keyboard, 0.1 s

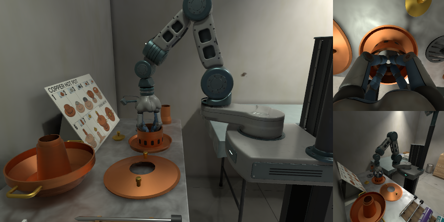R -72 342 860, 4 100 1, 62 -3 79, 18, tips 0 -17 156, 17 0 157, 0 20 157, -20 0 157. Base. Camera 1223, 0 28 96, 100 0 0

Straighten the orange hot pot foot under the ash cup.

> r11 z9 thumb 0 -6 -1 index 6 0 -1 middle 0 5 -1 ring -5 0 -1
